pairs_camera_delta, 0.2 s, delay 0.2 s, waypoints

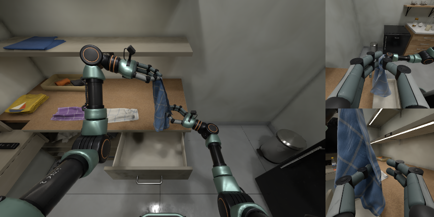R 40 15 685, -87 -45 20, 47 -63 62, 30, tips 0 -24 145, 12 23 146, -12 23 146. L -23 -127 497, 94 21 27, 3 73 -68, 0, tips 0 4 146, 12 -2 147, -12 -2 147. Base. Head 0 45. Camera 1490, 0 -70 -71

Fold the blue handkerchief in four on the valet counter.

R: position x=+1 y=+1 z=+0 rotation rx=+0.1 ry=-0.1 rz=+0.2 grip=-1 thumb thumb_x=+0 thumb_y=+0 thumb_z=+0 index index_x=+0 index_y=+0 index_z=+0 middle middle_x=+0 middle_y=+0 middle_z=+0 | L: position x=+0 y=+0 z=+0 rotation rx=-0.1 ry=-0.4 rz=+0.1 thumb thumb_x=+0 thumb_y=-28 thumb_z=-17 index index_x=+0 index_y=+19 index_z=-11 middle middle_x=+0 middle_y=+20 middle_z=-12 | base forward=+0 left=+0 turn_left=+0.0 | head pan=+0.0 tilt=+0.1
